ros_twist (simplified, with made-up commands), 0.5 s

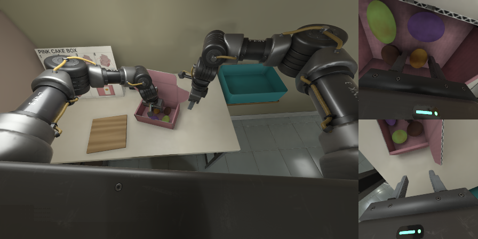R 515 -38 172, 3 17 -98, 98 -21 0, 55. L 559 165 25, 17 -3 -99, 20 98 0, 54. Base. Head 3 60. Camera 116 3 687, 50 3 -87, 5 -100 0

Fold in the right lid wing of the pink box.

right_twist: {linear: {x: 0.084, y: -0.030, z: -0.001}, angular: {x: 0.00, y: 0.00, z: 0.00}}
right_gripper: {position: 0.055}
left_twist: {linear: {x: -0.004, y: 0.002, z: 0.049}, angular: {x: 0.00, y: 0.00, z: -0.05}}
left_gripper: {position: 0.054}
cmd_vel: {linear: {x: 0.000, y: 0.000}, angular: {z: 0.000}}
head: {pan: 0.00, tilt: 0.00}
